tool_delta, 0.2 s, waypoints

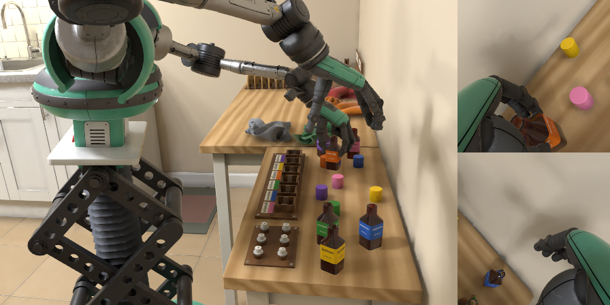R 191 259 794, 0 100 0, 100 0 10, 96, tips 15 -12 123, 21 106 124, 4 106 125, -13 107 122, -28 104 102. L 255 447 1148, 0 100 0, -86 0 50, 30, tips 15 -25 124, 24 -70 125, 6 -70 125, -10 -41 57, -22 -40 52. Camera 524, -2 35 93, 100 7 0

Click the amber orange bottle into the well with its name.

R500499500 L521539478500500485485t504467487i498518495m500515494r500500500l501501501
